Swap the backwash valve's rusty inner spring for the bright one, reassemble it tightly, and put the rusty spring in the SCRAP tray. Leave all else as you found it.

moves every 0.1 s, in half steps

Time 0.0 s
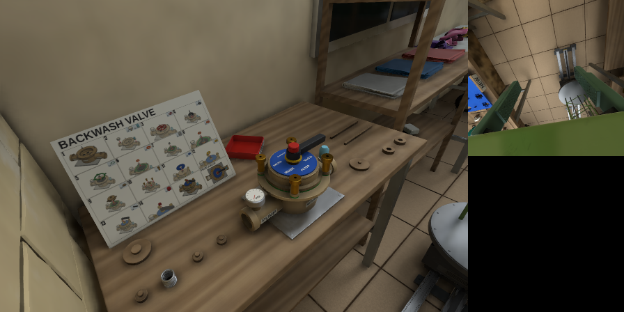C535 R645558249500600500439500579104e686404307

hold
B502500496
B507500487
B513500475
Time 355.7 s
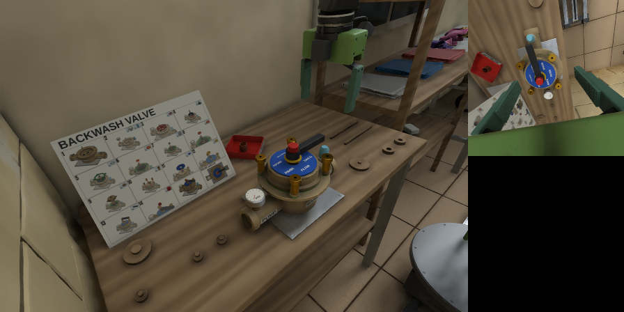C535 R546560382500600500561500421104e598393385

hold
hold
hold
hold
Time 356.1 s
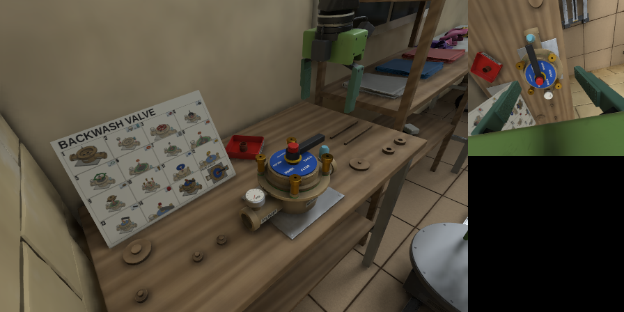C535 R546560382500600500561500421104e598393385

done
